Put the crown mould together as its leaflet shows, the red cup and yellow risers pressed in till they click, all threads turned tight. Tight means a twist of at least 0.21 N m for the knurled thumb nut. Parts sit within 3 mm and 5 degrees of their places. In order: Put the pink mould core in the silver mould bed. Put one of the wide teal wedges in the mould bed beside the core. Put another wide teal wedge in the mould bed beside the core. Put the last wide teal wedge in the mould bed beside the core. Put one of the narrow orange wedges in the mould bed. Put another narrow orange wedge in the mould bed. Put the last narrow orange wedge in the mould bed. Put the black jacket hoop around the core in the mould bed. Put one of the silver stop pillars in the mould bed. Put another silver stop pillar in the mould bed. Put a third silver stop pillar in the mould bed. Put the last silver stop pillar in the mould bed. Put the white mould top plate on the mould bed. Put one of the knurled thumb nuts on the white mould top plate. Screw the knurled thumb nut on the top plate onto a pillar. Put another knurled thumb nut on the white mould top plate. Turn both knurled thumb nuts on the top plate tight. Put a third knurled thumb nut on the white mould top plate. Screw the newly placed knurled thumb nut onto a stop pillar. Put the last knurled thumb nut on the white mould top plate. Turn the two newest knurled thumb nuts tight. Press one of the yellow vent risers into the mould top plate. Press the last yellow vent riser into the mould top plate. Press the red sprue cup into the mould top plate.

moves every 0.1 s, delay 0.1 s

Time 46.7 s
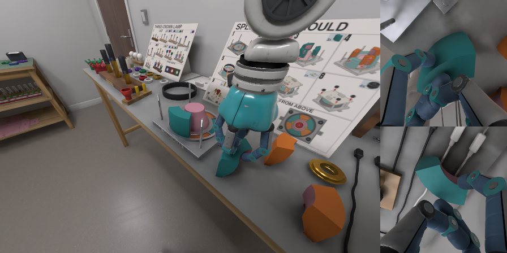C538 R700540179500600500544500410000t500522581i530500623m500495605r474500624e639448185 L521547293500600500570500572000t500478584i522500624m500501608r479500624e463452305 E511538

Li492500498r506500498
Rt500501501 Li491500496m500506496r507500497
Lt500499500i492500497r508500497
Lt500499501i493500497
hold
L500497500
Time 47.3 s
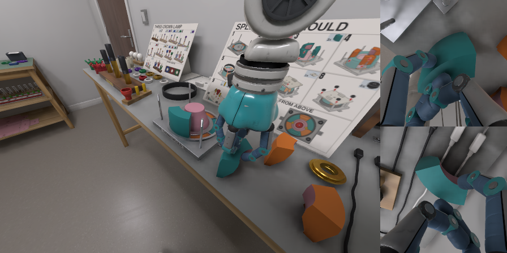C538 R700540179500600500545500410000t500522581i530500623m500495606r474500624e639448185 L521547293500600500570500572000t500478583i520500624m500502608r479500624e463452305 E511538

Rt500501502 L500489500
L500478500
Rt500501503 L498464502500503500500
Rt500501504 L496453506500506500500
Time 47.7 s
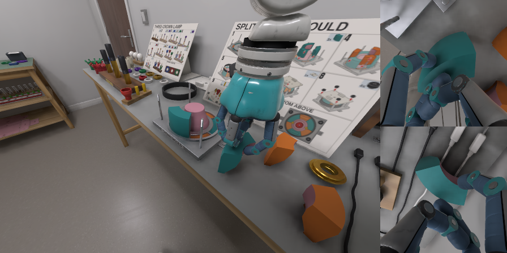C538 R700540179500600500545500410000t500522581i530500623m500495605r474500624e639448185 L521538293500600500571500570000t500478584i521500624m500501608r479500624e461446304 E511538

L494450513500507500500
Rt500501501 L491453521500509501500
L486463532500510501500
L482475541500509500500
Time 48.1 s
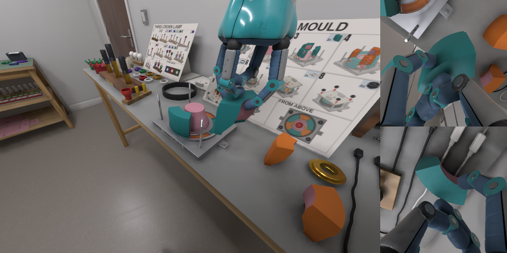C538 R700540179500600500544500410000t500522581i530500623m500495606r474500624e639448185 L517519303500600500580500560000t500478583i521500624m500502608r479500624e450438305 E511538

L479488546500509500500
L478498548500510500500
Rt500501502 L478506549500510500500
Rt500501503 L479511547500510500500
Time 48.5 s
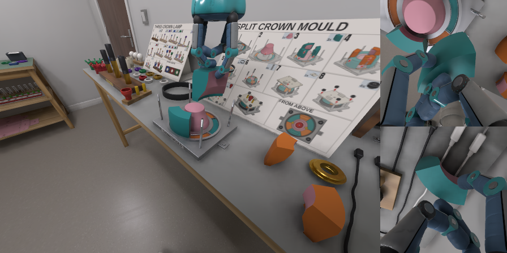C538 R700540179500600500545500410000t500522581i530500623m500495605r474500624e639448185 L508517324500600499587500548000t500478584i521500624m500501608r479500624e441442309 E511538

L480518544500510500500
Rt500501504 L482525541501509500500
L486533531501508500500
Rt500501501 L491537521501507500500
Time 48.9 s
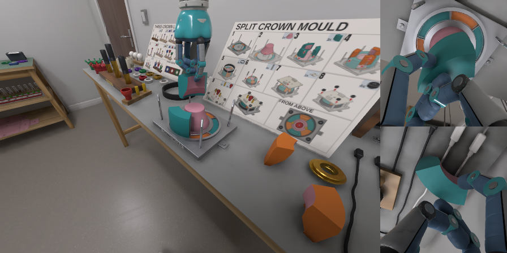C538 R700540179500600500545500410000t500522582i530500623m500495606r474500624e639448185 L500529341500600499593500536000t500478583i521500624m500502608r479500624e438453312 E511538

L495532511
L498523503
R500499499 L500511500
hold
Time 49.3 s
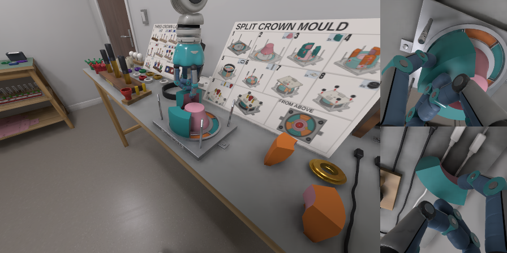C538 R700540179500600500544500410000t500522581i530500623m500495606r474500624e639448185 L499540344500600499594500533000t500478583i521500624m500502608r479500624e440461312 E511538

Rt500501502
Rt500501503 L500498499500501500500
hold
Rt500501504
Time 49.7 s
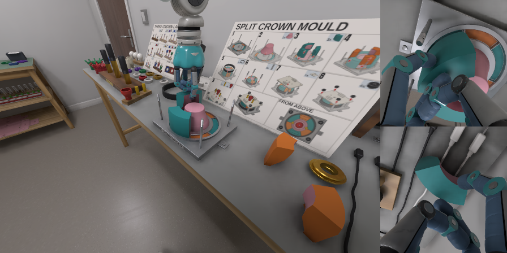C538 R700540179500600500544500410000t500522581i530500623m500495605r474500624e639448185 L499540344500600499595500532000t500478583i521500624m500502608r479500624e440461312 E511538

R500500500
R500505500t500501501 L500500499
R500511500 L500502499500501500500e502500500
R499514500500501500500 L500503499e503500500
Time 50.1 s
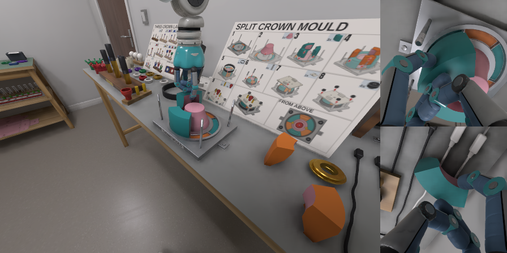C538 R700543180500600500545500410000t500522581i530500623m500495606r474500624e640450187 L499541344500600499595500531000t500478583i521500624m500502608r479500624e440461312 E511538

R500513500 L500503499
R500507500 L499503499
Rt500501502 L499502499
Rt500501503 L499502499
